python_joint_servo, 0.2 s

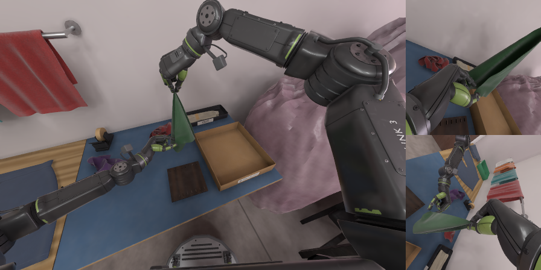R joints 111 13 -92 65 129 -62 -70, 551 73 1194, 39 15 -91, -36 93 0, 0, tips 17 41 126, 16 53 126, 7 45 63, -10 43 56, -22 41 51. L joints 33 57 -63 113 146 17 -6, 504 109 968, 30 -93 -21, -95 -31 0, 8, tips 15 -30 124, 15 -63 126, 6 -44 74, -10 -40 66, -21 -39 59. Torso joints 454. Base. Head -3 46. Camera 104 -2 1423, 69 -4 -72, -5 -100 0
right.servo_j([1.929, 0.221, -1.614, 1.131, 2.256, -1.085, -1.213])
right.gripper.move(0.000)
right.move_thumb(0.017, 0.041, 0.126)
right.move_index(0.016, 0.053, 0.126)
right.move_middle(0.007, 0.045, 0.063)
right.move_ring(-0.010, 0.043, 0.056)
right.move_little(-0.022, 0.041, 0.051)
left.servo_j([0.580, 0.987, -1.101, 1.964, 2.554, 0.300, -0.105])
left.gripper.move(0.008)
left.move_thumb(0.015, -0.030, 0.124)
left.move_index(0.015, -0.063, 0.126)
left.move_middle(0.006, -0.044, 0.074)
left.move_ring(-0.010, -0.040, 0.066)
left.move_little(-0.021, -0.039, 0.059)
torso.move(0.454)
base.move(0.000, 0.000, 0.000)
head.move(-0.050, 0.804)

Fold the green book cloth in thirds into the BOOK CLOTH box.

right.move_thumb(0.018, 0.067, 0.116)
right.move_index(0.021, 0.028, 0.115)
right.move_little(-0.021, 0.041, 0.051)
left.servo_j([0.584, 0.985, -1.107, 1.964, 2.558, 0.304, -0.108])
left.move_index(0.015, -0.063, 0.125)
head.move(-0.052, 0.804)
